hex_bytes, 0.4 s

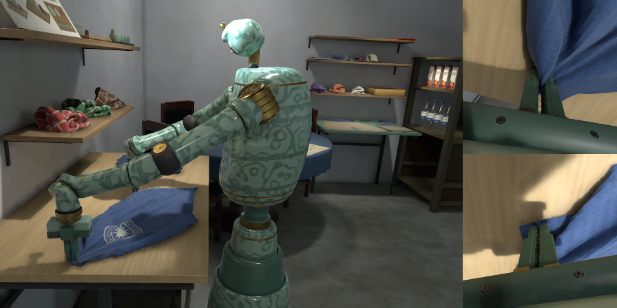R -390 583 1439, -1 100 -1, 93 1 38, 2. L -438 581 918, 0 100 1, 98 0 19, 6. Base. Camera 1397, 1 26 97, 100 -5 0

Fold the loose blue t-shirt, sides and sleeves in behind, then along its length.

810806740828814836FFF7FC80675882180681EF4E800800800
